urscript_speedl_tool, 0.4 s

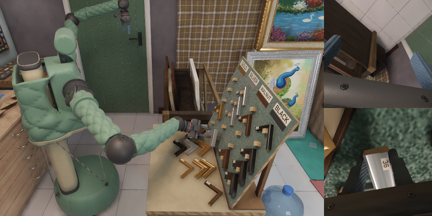R 276 853 1055, 94 34 -2, 25 -67 70, 35. L -302 449 1905, 0 100 0, -47 0 88, 110. Base. Camera 1689, 0 54 84, 100 1 0

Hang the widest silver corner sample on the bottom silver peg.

speedl(in_tool([0.011, 0.019, 0.009, -0.05, -0.06, 0.00]), a=5) # right
rq_move(255) # right
speedl(in_tool([0.002, -0.001, -0.001, 0.00, 0.00, 0.00]), a=5) # left
rq_move(0) # left
set_base([0.000, 0.000, 0.000])
